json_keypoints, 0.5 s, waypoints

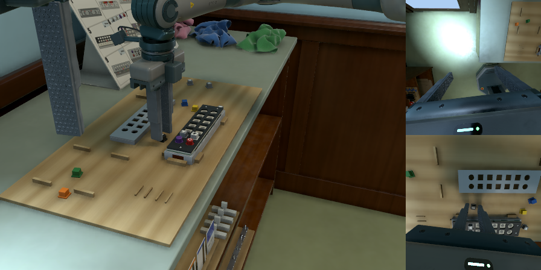R 587 -240 32, 0 0 -100, -29 -96 0, 27. L 540 260 283, 0 0 -100, 0 -100 0, 128. Base. Camera 358 489 459, 16 -85 -50, -98 -19 1
{"right": {"points": [587.5, -240.2, 151.9, 594.2, -217.4, 32.0, 580.5, -262.4, 31.9]}, "left": {"points": [540.5, 260.1, 403.2, 540.3, 186.2, 283.1, 540.2, 334.2, 283.3]}, "base": [0.0, 0.0, 0.000]}

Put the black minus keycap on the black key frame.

{"right": {"points": [587.4, -239.2, 145.0, 592.0, -224.2, 24.9, 582.4, -255.6, 25.1]}, "left": {"points": [540.3, 260.3, 403.2, 540.0, 186.4, 283.2, 540.0, 334.4, 283.2]}, "base": [0.1, 0.1, 0.000]}
